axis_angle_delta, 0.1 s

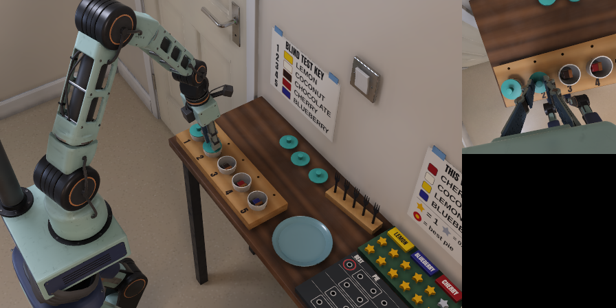R 467 117 899, 18 0 -98, -1 -100 0, 24. Base. Camera -136 -929 2164, 36 57 -74, 83 -56 -2

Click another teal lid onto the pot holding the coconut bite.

position: 0.5 -0.2 2.2; rotation: 0.94 -0.34 0.09 0.1; gripper: 2.4
